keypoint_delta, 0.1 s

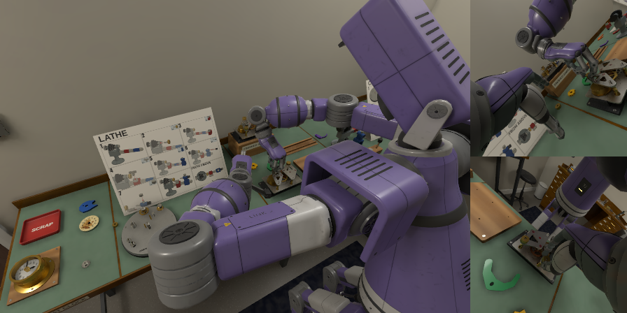R 159 636 652, 1 100 0, 64 0 -77, 9, tips 15 34 124, 24 58 126, 6 58 125, -10 40 63. L 32 593 572, -2 89 46, -10 45 -89, 96, tips 15 12 123, 24 -105 124, 6 -106 125, -10 -40 66. Base. Camera 713, 0 67 74, 100 0 0

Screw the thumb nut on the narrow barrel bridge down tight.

R501501500511500499485500506t502515495i498490497m500493496r500500497 L500500500t500500500i500500500m499500500r500500500 B500500500
